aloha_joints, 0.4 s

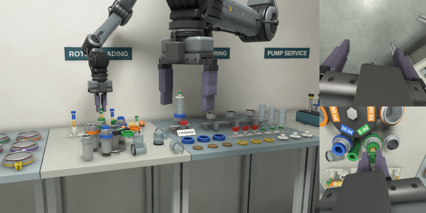R joints -16 54 -25 98 -50 -40 15, 237 -384 161, 0 1 -100, 95 -33 0, 15. L joints 13 2 4 87 6 -100 -10, 505 294 301, 0 0 -100, 0 -100 0, 94. Torso joints 756. Base. Camera 957 655 394, -71 -68 -18, -69 72 0
[0.225, 0.036, 0.066, 1.525, 0.110, -1.752, -0.180, 1.00, -0.279, 0.941, -0.430, 1.712, -0.880, -0.689, 0.266, 0.16, 0.756, 0.000, 0.000, 0.000]

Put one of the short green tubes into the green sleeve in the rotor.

[0.225, 0.036, 0.066, 1.525, 0.110, -1.752, -0.180, 1.00, -0.256, 0.901, -0.463, 1.635, -0.821, -0.682, 0.194, 0.31, 0.756, 0.000, 0.000, 0.000]
